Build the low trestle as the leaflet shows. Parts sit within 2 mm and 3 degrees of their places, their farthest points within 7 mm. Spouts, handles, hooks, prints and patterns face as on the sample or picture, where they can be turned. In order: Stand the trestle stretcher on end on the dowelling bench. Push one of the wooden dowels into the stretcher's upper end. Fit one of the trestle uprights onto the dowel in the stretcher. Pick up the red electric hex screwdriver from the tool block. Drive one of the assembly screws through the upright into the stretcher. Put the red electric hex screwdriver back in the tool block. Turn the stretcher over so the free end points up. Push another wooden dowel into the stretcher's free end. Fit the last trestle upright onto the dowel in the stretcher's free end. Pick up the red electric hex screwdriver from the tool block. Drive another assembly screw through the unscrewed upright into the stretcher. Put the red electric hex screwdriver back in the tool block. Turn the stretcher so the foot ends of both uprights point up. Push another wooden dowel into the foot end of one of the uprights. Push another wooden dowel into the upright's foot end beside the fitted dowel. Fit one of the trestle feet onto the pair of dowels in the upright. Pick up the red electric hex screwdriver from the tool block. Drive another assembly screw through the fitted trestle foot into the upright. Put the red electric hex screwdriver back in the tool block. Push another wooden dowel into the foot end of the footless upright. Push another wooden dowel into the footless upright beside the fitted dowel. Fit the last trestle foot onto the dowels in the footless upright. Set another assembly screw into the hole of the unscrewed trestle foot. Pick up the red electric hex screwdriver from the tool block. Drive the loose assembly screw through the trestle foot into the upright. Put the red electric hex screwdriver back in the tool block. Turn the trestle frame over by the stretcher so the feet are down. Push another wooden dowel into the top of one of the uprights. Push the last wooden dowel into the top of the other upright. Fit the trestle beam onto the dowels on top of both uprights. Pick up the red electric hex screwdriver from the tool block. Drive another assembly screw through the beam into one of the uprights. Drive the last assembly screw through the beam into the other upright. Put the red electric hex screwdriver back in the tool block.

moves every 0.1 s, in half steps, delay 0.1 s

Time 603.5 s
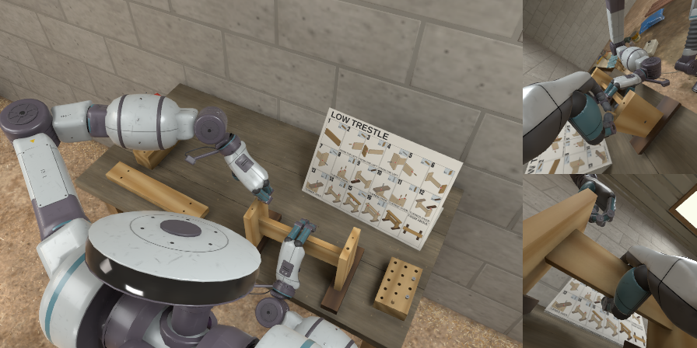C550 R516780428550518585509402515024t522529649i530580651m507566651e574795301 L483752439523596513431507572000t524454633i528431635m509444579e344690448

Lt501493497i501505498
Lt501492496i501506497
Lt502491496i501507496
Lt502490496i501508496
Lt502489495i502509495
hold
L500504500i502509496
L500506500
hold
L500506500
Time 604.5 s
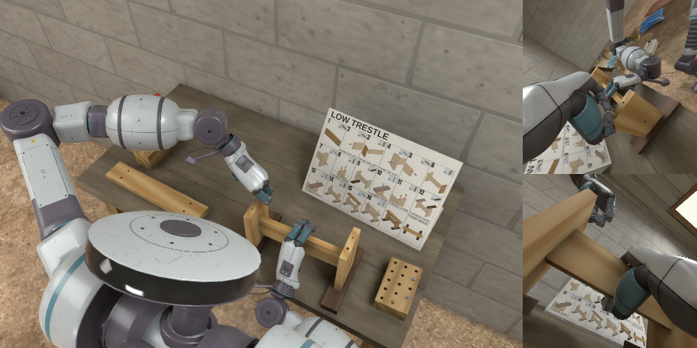C550 R516780428550518585509402515024t522529649i530580651m507566651e574795301 L483753440523596513431507572000t524453632i528432635m509444579e344690448

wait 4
L500506500
hold
hold
hold
L500502500t501495498i500505498
L500498500t500501500i500501500
Li500499500
hold
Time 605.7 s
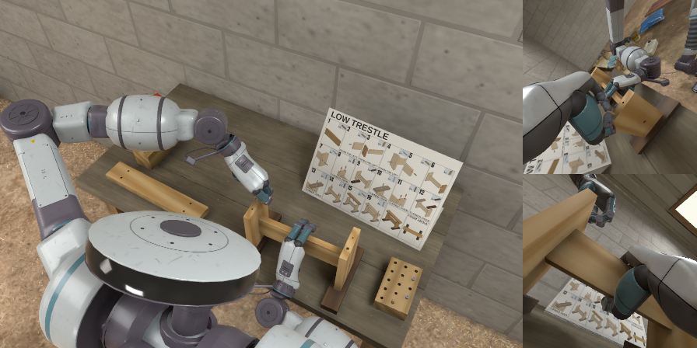C550 R516780428550518585509402515024t522529649i530580651m507566651e574795301 L483752439523596513431507572000t524455633i528431635m509444579e344690448

L500500500t500500499i500499499
L500498500t500501500i500499500
L500484500t500505500i500495500m500500501
L500472498500500502500t500507500i499492500m500501506
L503478497498500508500t500505500m500502509
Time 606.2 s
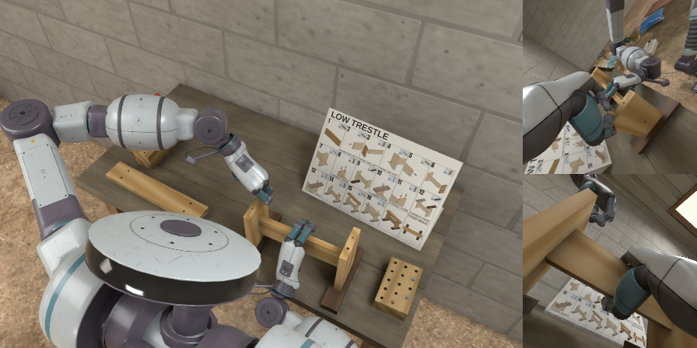C550 R516780428550518585509402515024t522529649i530580651m507566651e574795301 L483750439523596513431507572002t524458633i528427635m509444579e345690448

L505490495495500511500t500502500i499497500m500502509
Ri499487498m500490495 L507498496493498513500m500500507
L507500496491498512500m500499505
L506500493491500512500e528486513
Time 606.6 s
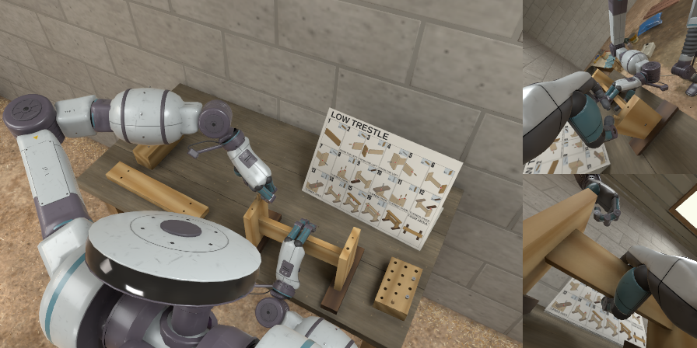C550 R516780428550518585509402515024t522529649i530581652m506566650e574795301 L484748438515598509430504571007t524462633i527422635m509446590e350687451

Ri500484497m501492497 L506500493493500513500e532480512
L508500494493500513500m500500501
L506502493493500513500
L505502497493498511500
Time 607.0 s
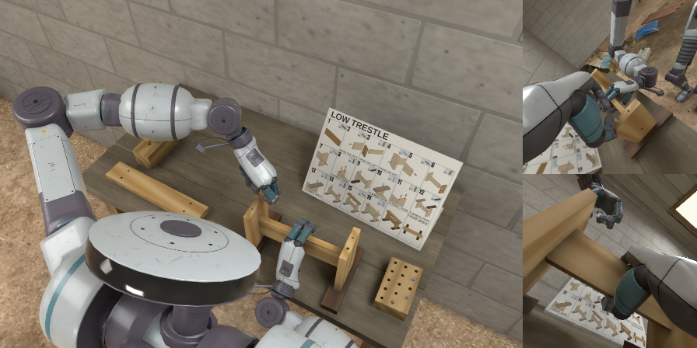C550 R516780428550518585509402515024t522529649i530582652m507565650e574795301 L485748436506600503430502571008t524462633i527422635m509445593e356684454

L505508497493498511500
L503512497
L500516498
L498518500
